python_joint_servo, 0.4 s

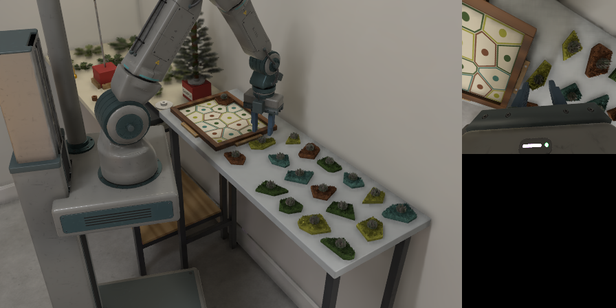R joints -15 30 10 118 -9 32 -19, 466 169 839, 0 0 -100, 77 -64 0, 40. Torso joints 479. Camera 96 -1091 1621, 17 81 -55, 98 -21 -1
arm.servo_j([-0.257, 0.528, 0.168, 2.064, -0.165, 0.561, -0.339])
arm.gripper.move(0.040)
torso.move(0.479)

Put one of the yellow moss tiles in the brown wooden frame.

arm.servo_j([-0.276, 0.588, 0.150, 2.068, -0.183, 0.496, -0.319])
